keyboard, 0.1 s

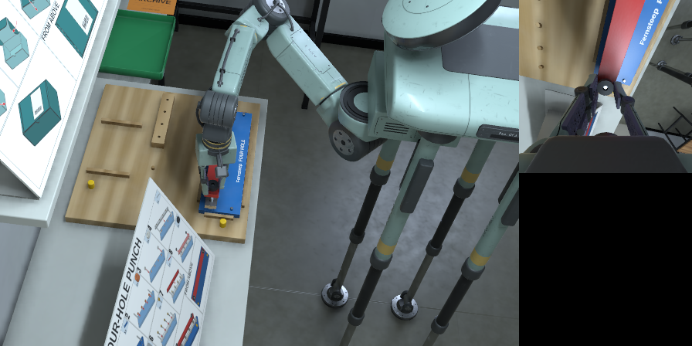R 26 1363 1080, 0 100 0, 98 0 19, 25. Base. Camera 2311, 8 77 63, 100 -10 0

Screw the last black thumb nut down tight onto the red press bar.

> z10
